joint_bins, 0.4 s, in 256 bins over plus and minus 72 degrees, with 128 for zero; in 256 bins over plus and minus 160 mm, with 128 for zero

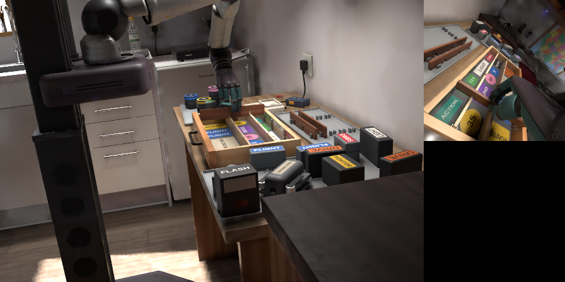R joints -8 80 54 85 104 -98 -1, 437 203 834, 0 -10 -100, -6 -99 10, 1, tips 14 38 124, 24 54 125, 6 54 125, -10 42 58, -22 41 53. Torso joints 749. Base. Camera 68 -1181 1195, 19 93 -31, 97 -23 -10

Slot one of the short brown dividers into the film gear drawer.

126 130 125 130 124 131 135 0 128 128 128 128 128 128 128 128 128 128 128 128 128 129 127 128 128 128 128
